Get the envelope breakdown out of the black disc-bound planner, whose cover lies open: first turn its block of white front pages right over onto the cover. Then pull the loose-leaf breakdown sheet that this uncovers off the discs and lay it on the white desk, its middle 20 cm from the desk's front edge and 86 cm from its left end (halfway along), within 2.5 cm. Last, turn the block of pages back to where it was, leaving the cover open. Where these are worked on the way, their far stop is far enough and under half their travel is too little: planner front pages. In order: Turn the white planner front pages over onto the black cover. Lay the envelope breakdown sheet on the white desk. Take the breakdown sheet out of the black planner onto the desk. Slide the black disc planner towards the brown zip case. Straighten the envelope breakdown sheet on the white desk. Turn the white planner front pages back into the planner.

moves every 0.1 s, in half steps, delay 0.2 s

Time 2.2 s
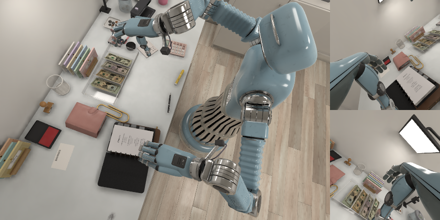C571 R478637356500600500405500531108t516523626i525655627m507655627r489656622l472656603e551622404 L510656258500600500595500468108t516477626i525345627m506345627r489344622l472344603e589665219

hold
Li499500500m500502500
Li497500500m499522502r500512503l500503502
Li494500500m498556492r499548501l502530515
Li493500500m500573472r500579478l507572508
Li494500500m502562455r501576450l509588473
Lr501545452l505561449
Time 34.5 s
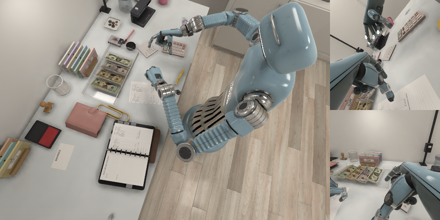C571 R509708414481579441405500531074t517522626i516655628m507569582r490563572l479561563e624682458 L499723371471596501520507402023t516445628i516380627m507430582r491437572l480440563e543698266

R502504498e506484486 Lt499501500i499499500m500501500r500500501l501500501e518476502
Re506482486 Lt499498499i499498500e518474502
Re504482486 Li500498500e516474502
Re504484488 Lt500497500e514476502
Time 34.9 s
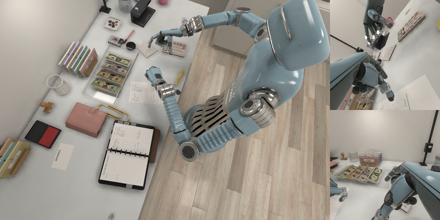C571 R509708413481579441405500531074t517522626i516655628m507569582r490563572l479561563e625679456 L499723371471596501520507402022t517445628i516382627m507430580r491438569l479440560e546693266

R500498500e502486490 L500498500e512480502
Re502490492 Le508484502
hold
hold
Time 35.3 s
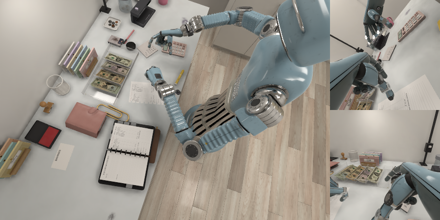C571 R509708413481578441405500531074t517522626i516655628m507569582r490563572l479561563e626675453 L499722371471596501520507402021t517443628i516380627m506430581r491437572l480440562e549687267

hold
hold
L496466474498486498500
L491438448496472494500
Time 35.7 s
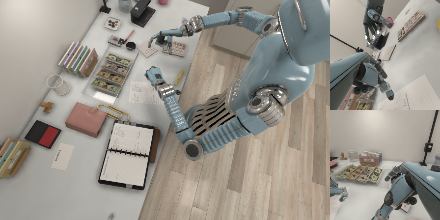C571 R509708413481579441405500531074t517522626i516655628m507569582r490563572l479561563e626674453 L499723371471596501520507402021t517442628i516380627m506430581r491437572l480440562e550687267

L491436428496466492500
L489448416496466492500
L487458408496464494500
L485466404498464494500
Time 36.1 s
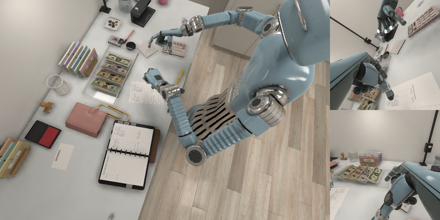C571 R509708413481579441405500531074t517522626i516655628m507569582r490563572l479561563e626674453 L497712359476597494539504408021t517442628i516380627m506430581r491437572l480440562e551685262

L485472402500464494500
L487478400500464494500
L487482400502464494500
L487484400504464494500
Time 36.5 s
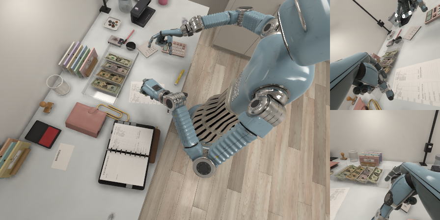C571 R509708413481578441405500531074t517522626i516655628m507569582r490563572l479561563e626674453 L495705341482598489560502420021t517442628i516380627m506430581r491437572l480440562e557682251

L487486400506464494500e545492461
L487488398506464496500
L487492398506464496500
L487494400508464494500
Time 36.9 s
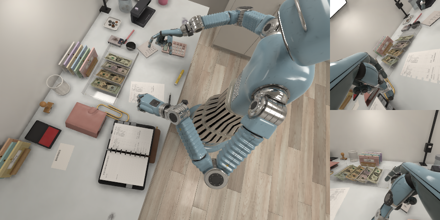C571 R509708413481579441405500531074t517522626i516655628m507569582r490563572l479561563e626674453 L492701316490599489581501441021t517442628i516380627m506430581r491437572l480440562e566679241

L487494402510464494500
L489496402512466494500
L489498402512466494500
L487500402512466494500
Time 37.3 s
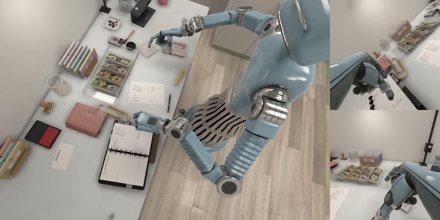C571 R509708413481578441405500531074t517522626i516655628m507569582r490563572l479561563e626674453 L489700295497600495594501465021t517442628i516380627m506430581r491437572l480440562e577677234

L487502404512466494500
L489504406514468492500
L489504408516468492500
L489506410516468492500
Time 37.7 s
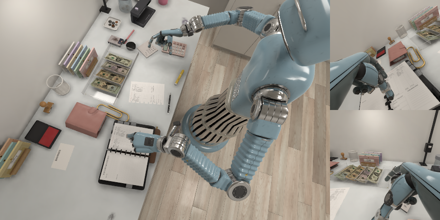C571 R509708413481578441405500531074t517522626i516655628m507569582r490563572l479561563e626674453 L487700277501600504599499486021t517442628i516380627m506430581r491437572l480440562e585676231

L491508410516468492500
L491510410516468492500
L491512414516470490500
L489512416518472490500
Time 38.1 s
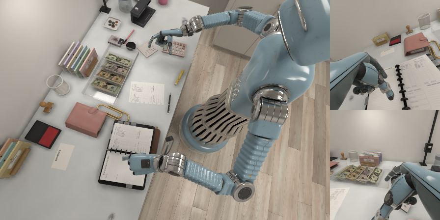C571 R509708413481579441405500531074t517522626i516655628m507569582r490563572l479561563e626674453 L484701255505598520599492512021t517442628i516380627m506430581r491437572l480440562e589676230

L489514418518472490500
L491518418516470488500
L491522420518470488500
L491528426518472488500
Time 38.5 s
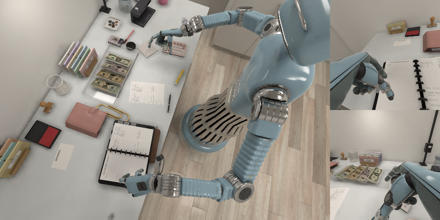C571 R509708413480579441405500531074t517522626i516655628m507569582r490563572l479561563e626674453 L482704237508593535593480531021t517442628i516380627m506430581r491437572l480440562e587675229

L493538434518474488500
L495542448516478488500
L498528472508486492500
L500508492
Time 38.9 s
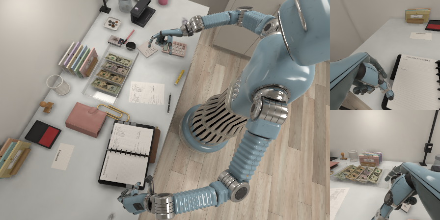C571 R509708413480579441405500531074t517522626i516655628m507569582r490563572l479561563e626674453 L480711222508586551582466545021t517442628i516380627m506430581r491437572l480440562e582674230

hold
hold
L500524498
L500548498
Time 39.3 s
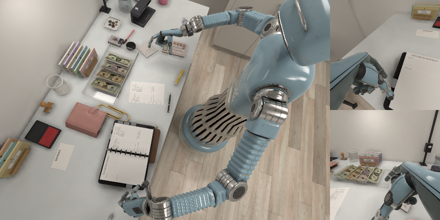C571 R509708413480579441405500531074t517522626i516655628m507569582r490563572l479561563e626674453 L480713220508585553580463548021t517442628i516380627m506430581r491437572l480440562e580674231

L500548500
L500536502
L502518506
L502504512
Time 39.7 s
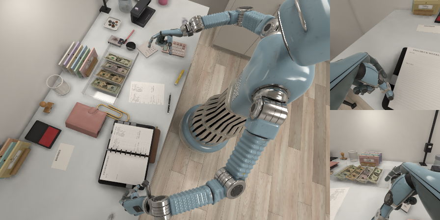C571 R509708413481579441405500531074t517522626i516655628m507569582r490563572l479561563e626674453 L480722220508585552580463547021t517442628i516380627m506430581r491437572l480440562e580677232

L502498514
L502498514
L502500514
L502500512
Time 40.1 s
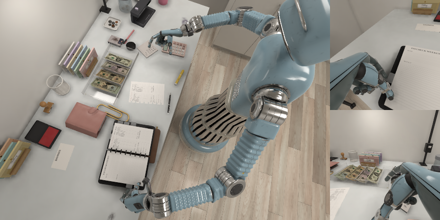C571 R509708413481579441405500531074t517522626i516655628m507569582r490563572l479561563e626674453 L480723222508585552580463548021t517442628i516380627m506430581r491437572l480440562e581678233

L502498508
L502496506
L502490504
L500480502
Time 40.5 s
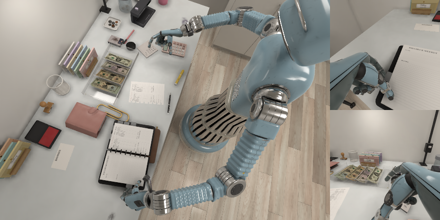C571 R509708413481579441405500531074t517522626i516655628m507569582r490563572l479561563e626674453 L481723224508585552580463548021t517442628i516379627m506430581r491437572l480440562e582679233

L500470504500500502500
L502464506498500504500
L502458510496498504500
L504452514496498504500
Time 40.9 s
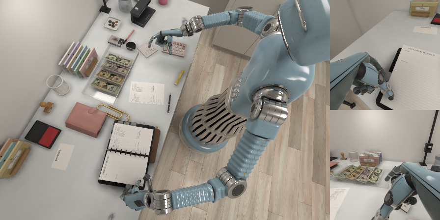C571 R509708413481579441405500531074t517522626i516655628m507569582r490563572l479561563e626674453 L481719225507585552580464548021t517442628i516379627m506430581r491437572l480440562e582678233

L504444522492498506500
L506440530488496508500i500501501
L509438540484496510500
L509438548480498512500
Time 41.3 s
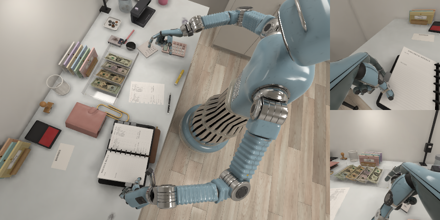C571 R509708413481579441405500531074t517522626i516655628m507569582r490563572l479561563e626674453 L481709228503587549580469551021t517442628i516379627m506430581r491437572l480440562e584676231

L511446556476498512500i500501500
L511454562474496514500i500501499
L509464564472498514500
L509472564468500514500
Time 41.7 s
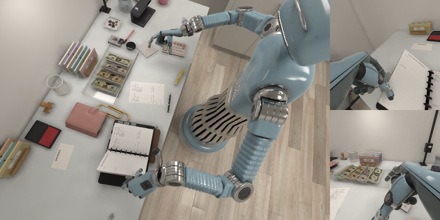C571 R509708413481579441405500531074t517522626i516655628m507569582r490563572l479561563e626674453 L483697237494594534581485557021t517442628i516380628m506430581r491437572l480440562e587676230

L509480564468500514500
L511486566468502514500
L511492570466502512500
L511496570466502510500
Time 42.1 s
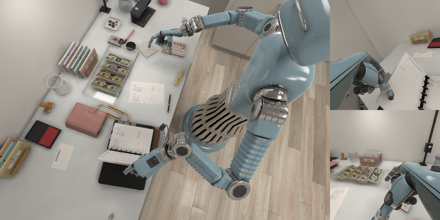C571 R509708413481579441405500531074t517522626i516655628m507569582r490563572l479561563e626674453 L485690252480598508580511559021t517442628i516381627m506430581r491437572l480440562e585677231

L511502570468504508500
L511508568468506506500i500499500e460508523
L511512568470508502500e462508525
L511520566474508500500e464514531
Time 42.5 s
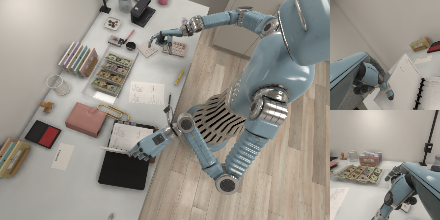C571 R509708413481579441405500531074t517522626i516655628m507569582r490563572l479561563e626674453 L487689266471594484579533552021t517442628i516381627m506430581r491437572l480440562e578680236

L509532564478510496500
L505544560482514494500
L505554558490514494500
L507562556496514496500
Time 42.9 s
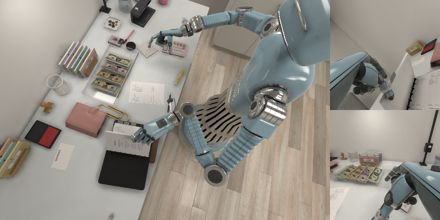C571 R509708413481579441405500531074t517522626i516655628m507569582r490563572l479561563e626674453 L489694280469589467582542539021t517443628i516380627m506430581r491437572l480440562e570683242

L509566548500514498500t499500499
L509566538502514500500e518518508
L506560528504514502500t498499499e518510500
L506554520506512502500e522506494
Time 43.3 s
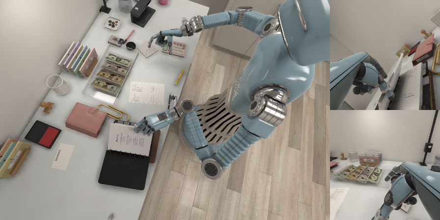C571 R509708413481579441405500531074t517522626i516655628m507569582r490563572l479561563e626674453 L490708291468589467586542529021t517443628i516380627m506430581r491437572l480440562e571689248

L506542516504510502500
L504526514502508502500
L504512520t498501500
L504502524
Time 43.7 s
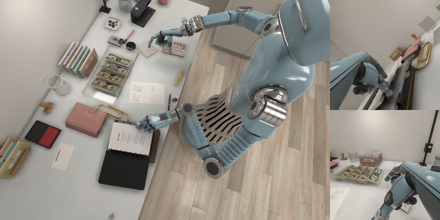C571 R509708413480579441405500531074t517522626i516655628m507569582r490563572l479561563e626674453 L491718296464589471587543523020t517441627i516380627m506430581r491437572l480440562e574691249

L502498516t499501500
hold
L500500500t500499500
Lt500499500
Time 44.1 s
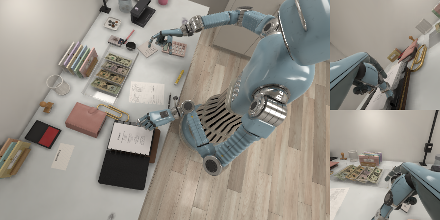C571 R509708413481579441405500531074t517522626i516655628m507569582r490563572l479561563e626674453 L492719300463589472588543521021t516442627i516380627m506431581r491437572l480440562e574693251

L500496502t500499500
L502474512t499500500
L504450522
L504430530500500500500e468498520
L504418532
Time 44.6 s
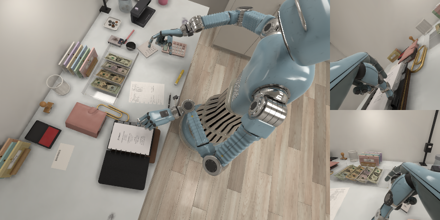C571 R509708413481579441405500531074t517522626i516655628m507569582r490563572l479561563e626674453 L492717301463589473588543521021t517442628i516380627m506431581r491437572l480440562e574693252

L504416530e473510540
L504424528e487522550
L504454516e495518536
hold
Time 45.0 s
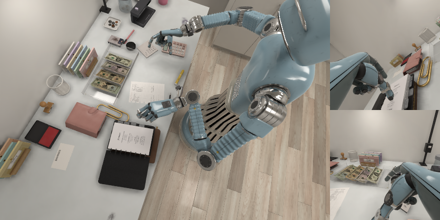C571 R509708413480579441405500531074t517522626i516655628m507569582r490563572l479561563e626674453 L493702307463589473588543521021t516443628i516380627m506431581r491437572l480440562e567694258

hold
L500500500
hold
hold
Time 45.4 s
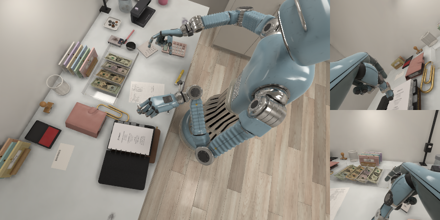C571 R509708413481579441405500531074t517522626i516655628m507569582r490563572l479561563e626674453 L493694310463589473588543521021t516443628i516380627m506431581r491437572l480440562e566696263

hold
hold
hold
hold
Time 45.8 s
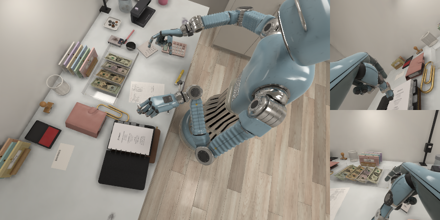C571 R509708413481579441405500531074t517522626i516655628m507569582r490563572l479561563e626674453 L493694310463589473588543521021t516443628i516380627m506431581r491437572l480440562e566696263

hold
hold
hold
hold
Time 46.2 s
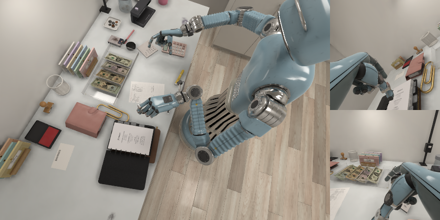C571 R509708413481579441405500531074t517522626i516655628m507569582r490563572l479561563e626674453 L493694310463589473588543521021t516443628i516380627m506431581r491437572l480440562e566696263

done
